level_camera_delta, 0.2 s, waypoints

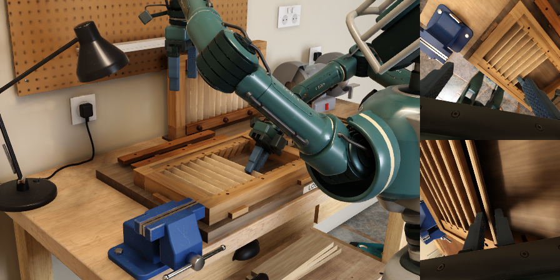R 124 555 1235, -46 77 -44, 56 64 53, 17. L -54 274 1099, 0 100 0, 28 0 96, 110. Base. Camera 621, 1 36 93, 100 -2 0

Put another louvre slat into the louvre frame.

R501498500500500500500 L500500500 B500500500
